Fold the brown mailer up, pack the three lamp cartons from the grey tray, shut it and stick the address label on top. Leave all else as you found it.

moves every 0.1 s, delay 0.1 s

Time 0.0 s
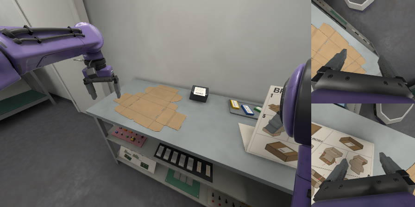C537 R618577318501600500401501490094e547514273 L447565352500600500401500490094e438517269

hold
Re503498496
Re507495490
R499500500e511492485 L500499500
R485499501e495495486 L493486496498510502500
R464500503500500500492e476500486 L483467490496523504500
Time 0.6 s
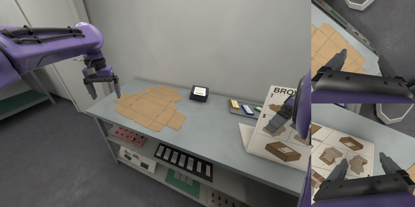C537 R618577318501600500401501490094e549513270 L447565352500600500401500490094e438517269

R447500511502497500500e469501480 L474455488494535505500
R439501522503492499488e478498473 L469455488493542504500
R442503534506487499500e489496475 L470464492493544501500
R447505544508483499487e495497484 L474474495494545499500
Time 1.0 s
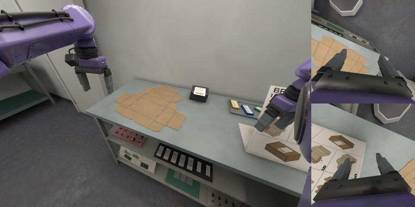C537 R605578321501600502401502487074e542512264 L441554349495600496402496520094e435517270

R452506551510480499500 L478488499497545496500
R453506555511478499486 L480500501499545493500
R454506557511477499500 L484512501502545490500
R455506558512477499486 L488522501506544488500
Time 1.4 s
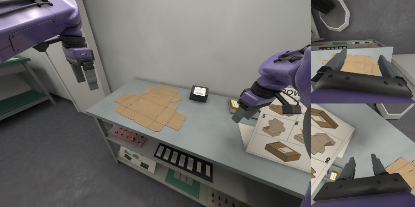C537 R589580335502599511405505468047e540512261 L433548348496600494424501565094e428520272

R457506559512476499500 L494532500510542486500
R458506560512476499487 L499540499514540485500
R458506560512476499500 L503547496519538484500e430521470
R457506559512477498500e512505523 L507551492523537484500e426531467
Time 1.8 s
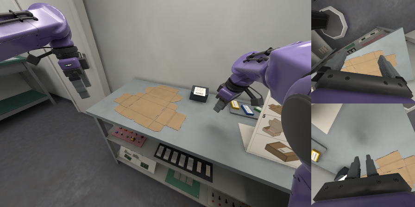C537 R575582354499597522417512446020e541513266 L430557348509600501462502593094e412521267

R466504546510482499500e514503517 L512554487526535484500e425542463
R479502528507489499500 L516555482529533485500e428552461
L520556475531532487500e432563458
L524556468533531488500e437579458
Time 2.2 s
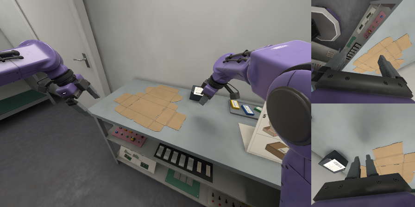C537 R564584369495595531430519431020e545514272 L433575345529594519499480598094e389533256

L527556460534530491500e445592455
R499500501 L529555455535528492500
L524542462528521495500
L517524475518513497500
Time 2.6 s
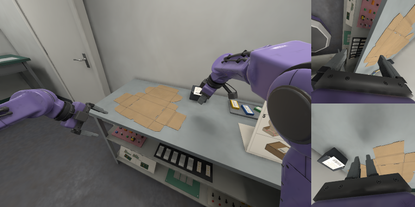C537 R563583370495594533431520430020e545514272 L441593334549579538526445580094e371559242

R501500500
hold
hold
hold
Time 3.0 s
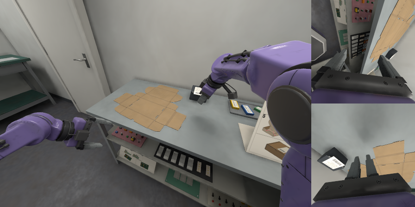C537 R563583370495594533431520431020e545514272 L445599328555571544533433567094e367572235

R500500500500499500500 L499500499
R499500501500498499500
R497501502500496497500
R494502504500492494500e499501502
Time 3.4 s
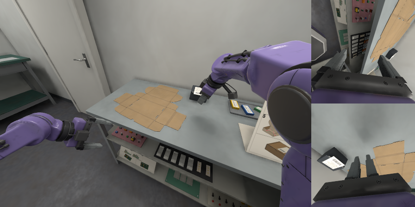C537 R563583370495594533432521430020e545514273 L445599328555571544533433567094e368572235

R490502507500488490500e499501503
R485502510501483486500e498502504
R481502514501479482500e496504505
R475501518502474479500e494505506
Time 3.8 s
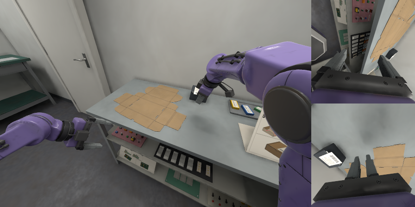C537 R560584372500595533442526423020e545515273 L445599328555571544533433567094e367572235

R469499522503470476500e493506508
R462496526505465474500e492506508
R454493529507462472500e491507508
R446488533510461471500e491507508
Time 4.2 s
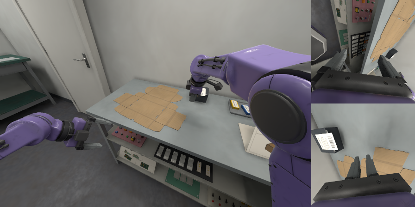C537 R551584378512592537477539411020e543517276 L445599328555571544533433567094e368572235

R438482536514462473500e491507507
R432475539520465477500e491506506
R426467540526470484500e492505504
R419460538532474493500e493504501
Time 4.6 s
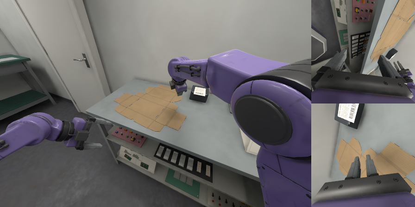C537 R533580389520581555528549417020e540519278 L445599328555571544533433567094e368572235

R411454532534475503500e493503499
R404450522534473510500e494501497
R403449511531470511500e495500496
R411452501527468509500e496499496
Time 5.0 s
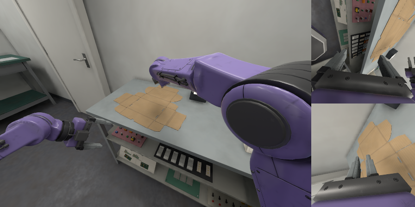C537 R506566401502557582549571450020e538520279 L445599328555571544533433567094e368572235

R426458495523468504500e499498497
R446468494519469502500e502498499
R463482495512471502500e506499503
R476498495504473504500e508501507
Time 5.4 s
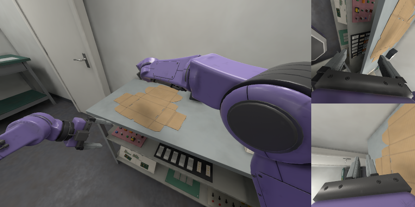C537 R481553401470532590555583489020e537520279 L445599328555571544533433567094e368572235

R485511493496475506500e510503511
R491521491489477506500e512504513
R496529487484479505500e514504514
R502536484481482503500e514504514
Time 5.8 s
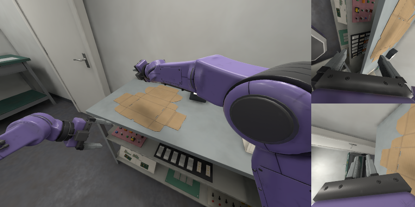C537 R473554398444529578551586505020e540521281 L445599328555571544533433567094e368572235

R507541482478485501500e513505513
R512542481477487499500e512505512
R514541481477489497500e510505511
R517538481478492496500e509504510
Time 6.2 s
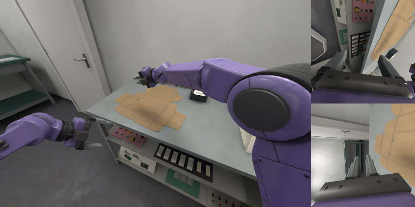C537 R474565393431542558549587496020e544522285 L445599328555571544533433567094e367572235

R518534483480494495500e508504508
R517530484482496495500e507504507
R515525487485497495500e505503506
R512519490488498496500e503503504
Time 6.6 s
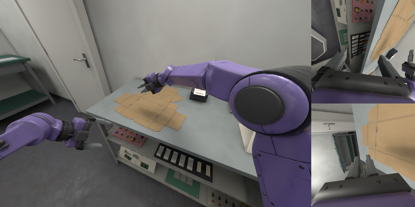C537 R479577387429557541554582481020e547523288 L445599328555571544533433567094e367572235

R509513493492499497500e502502503
R506508496495500498500
hold
hold
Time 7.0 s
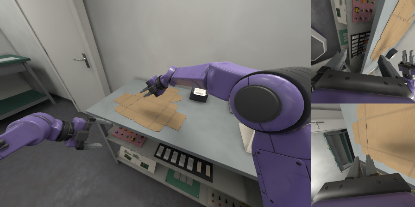C537 R483582384431564534558577473020e548524289 L445599328555571544533433567094e368572235

hold
hold
B505500494
B518500481
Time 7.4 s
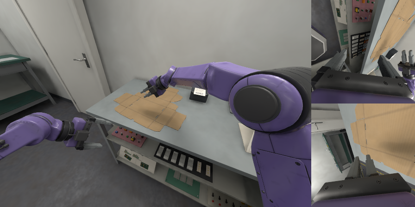C537 R483582384431564533558577472020e548524289 L445599328555571544533433567094e368572235

L501501502 B532499467
R502504505 B539499460
B533499466
R501499499 B518500481
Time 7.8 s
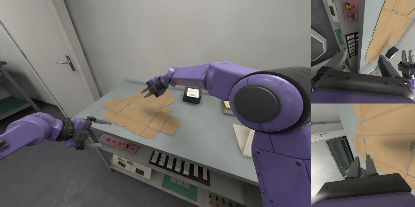C537 R483583384431565533558576472020e547524287 L445599327555571544533433567094e368572230

R499495494
hold
hold
R500502503
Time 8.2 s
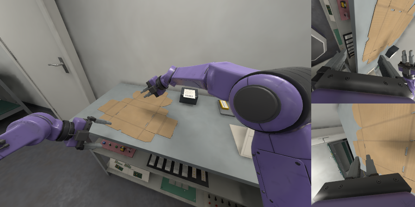C537 R483581385431564534558577472020e548524291 L445599328555571544533433567094e368572237

hold
hold
hold
hold
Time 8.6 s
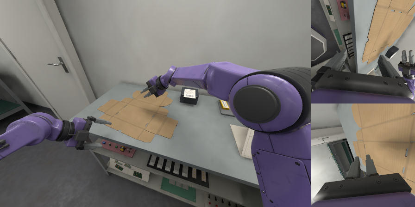C537 R483582384431564534558577472020e548524289 L445599328555571544533433567094e368572235

hold
R500515501
R500529501
R500542501
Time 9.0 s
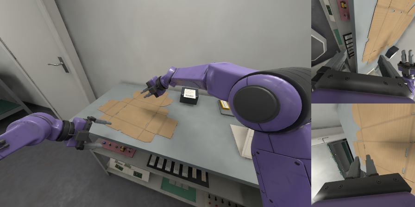C537 R483585384431564533558576472020e548525291 L445599328555571544533433567094e368572235

R501544502
R501533502
R501518500
hold
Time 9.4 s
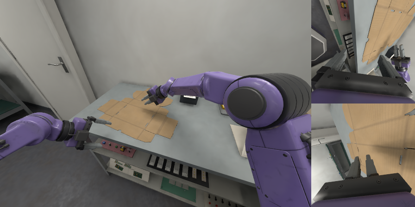C537 R483596385431564533558577472020e549528294 L445599328555571544533433567094e367572235

hold
hold
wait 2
R500500500
Le499505502
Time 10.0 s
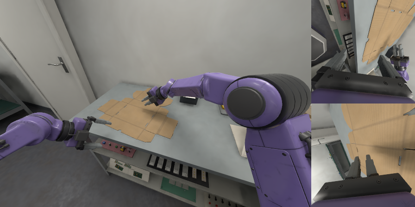C537 R483597385431564533558577472020e549528294 L445599328555571544533433567094e368572235

hold
hold
Le499506502
hold
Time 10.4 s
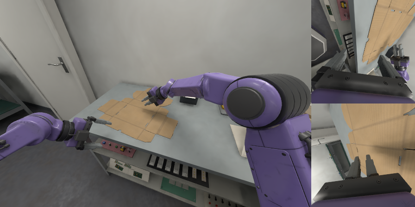C537 R483597385431564533558577472020e549528294 L445599328555571544533433567094e367573235

hold
Le499503501
Le499504501
Re503499502
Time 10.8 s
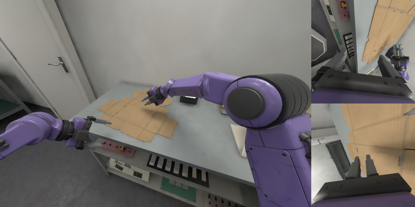C537 R483597385431564533558577472020e549528294 L445598328555571544533433567094e367574236

Le499503501
Le499503501
Le499504502
Le499503502
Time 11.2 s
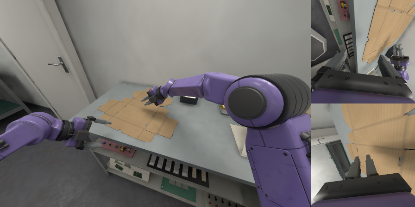C537 R483597385431564533558577472020e550528295 L445598328555571544533433567094e367575236

Le499503501
hold
hold
hold
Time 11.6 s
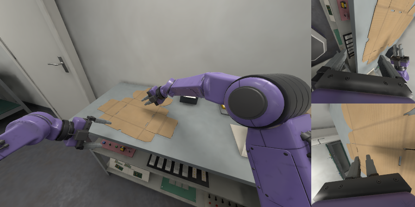C537 R483596385431564533558577472020e550528294 L445598328555571544533433567094e367576236

hold
hold
R496513502500500500490
R492526504500500500480
R488538506 L500501500
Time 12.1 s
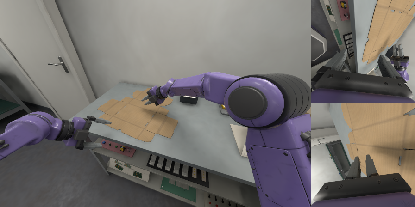C537 R483597385431564534558577472010e550528295 L445598328555571544533433567094e367576236

R488540507 L500501500
R491533505 L500501499
R495524502
R499516500
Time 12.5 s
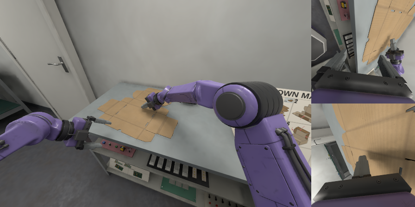C537 R479609387431564533558576472000e548535300 L445598328555571544533433567094e367576236

R500513500500500500500 L500501499
hold
R500505499
R499504495 L500501500
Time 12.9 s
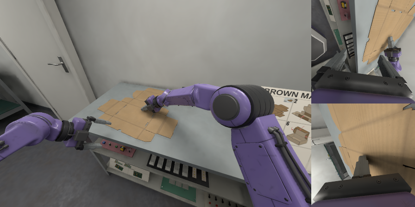C537 R479613387431564533558577472000e548537302 L445599328555571544533433567094e367576236

R498504489
R497504478e509490494 L500501500
R495504468e513486491
R494505460e516483489 L500501499
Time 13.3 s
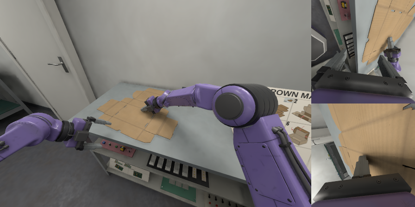C537 R478613385431564534557577473000e550535301 L445599327555571544533433567094e367576236

R492505455
R492505454
R492505456
R494505463 L499501500
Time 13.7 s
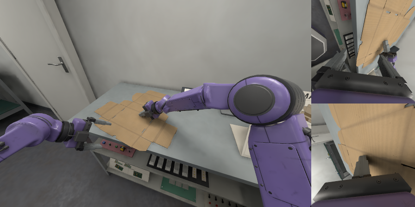C537 R477613373431564534557577473000e555530298 L445599327555571544533433567094e367576236

R495505472
R497505482
hold
hold
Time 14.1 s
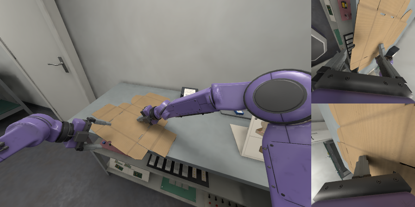C537 R475613363431564534557577473000e560527296 L444599327555571544533433567094e367576235

hold
R499504497 L500500500
hold
R499500502499502499500
R500493510499507499500 L499500500
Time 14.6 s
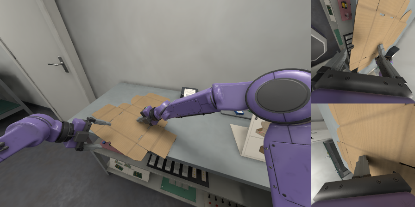C537 R475613362431564534557577472000e560527295 L444599327555571544533433567094e367576235

R501491513499509500500 L498500500500501500500
R501495512500508500500 L497500501500502500500
R501503506 L498500501500503500500
R501509502 L498500500
